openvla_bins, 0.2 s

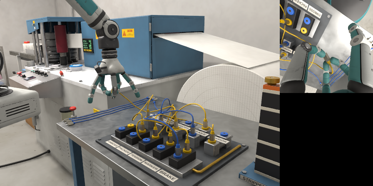R -105 13 931, 6 98 19, -28 -16 95, 20, tips 0 -18 132, 90 -29 145, 11 14 131, -11 14 132, -92 -30 144. Base. Camera 1189, -3 -97 -26

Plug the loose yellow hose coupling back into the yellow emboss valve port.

140 114 107 169 139 141 10 128 128 128 128 128 128 128 128 128 128 128 128 129 128 128 128 128 128
